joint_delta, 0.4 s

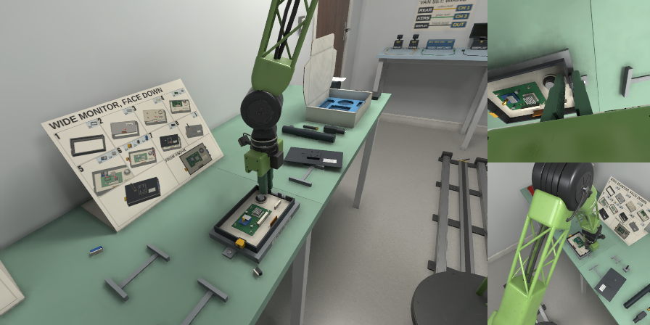R joints 9 44 117 0 19 -156, 754 -109 822, 0 0 -100, -55 -84 0, 15. Torso joints 637. Base. Camera 762 425 1246, 7 -85 -52, -100 -4 -8

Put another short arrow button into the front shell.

R487482499500518528506 B500500500
